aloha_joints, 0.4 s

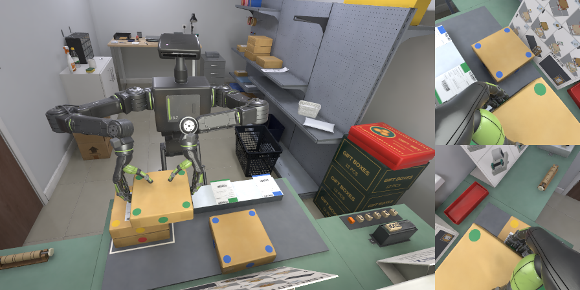R joints 91 58 -83 116 -107 82 -31, 505 -207 1029, 35 62 -70, 25 -78 -57, 81, tips 15 -1 124, 21 95 125, 4 95 125, -13 94 122, -27 96 107. L joints 101 13 -95 98 -105 84 -4, 506 -56 1026, 33 -61 -72, -27 -79 55, 81, tips 15 1 124, 21 -95 125, 4 -95 125, -12 -94 122, -28 -96 107. Torso joints 417. Base. Camera 1087 -100 1612, -79 23 -57, 24 97 6
[1.763, 0.230, -1.651, 1.716, -1.834, 1.458, -0.070, 0.84, 0.015, 0.001, 0.124, 0.021, -0.095, 0.125, 0.004, -0.095, 0.125, -0.012, -0.094, 0.122, -0.028, -0.096, 0.107, 1.593, 1.020, -1.442, 2.025, -1.860, 1.438, -0.539, 0.84, 0.015, -0.001, 0.124, 0.021, 0.095, 0.125, 0.004, 0.095, 0.125, -0.013, 0.094, 0.122, -0.027, 0.096, 0.107, 0.417, 0.000, 0.000, 0.000]

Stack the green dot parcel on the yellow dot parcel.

[1.732, -0.011, -1.658, 1.623, -1.862, 1.445, 0.075, 0.69, 0.015, 0.000, 0.125, 0.020, -0.078, 0.127, 0.004, -0.079, 0.125, -0.012, -0.091, 0.122, -0.028, -0.096, 0.107, 1.522, 1.291, -1.428, 2.117, -1.825, 1.309, -0.718, 0.69, 0.015, -0.001, 0.125, 0.020, 0.080, 0.126, 0.005, 0.078, 0.125, -0.013, 0.090, 0.122, -0.027, 0.096, 0.107, 0.417, 0.000, 0.000, 0.000]
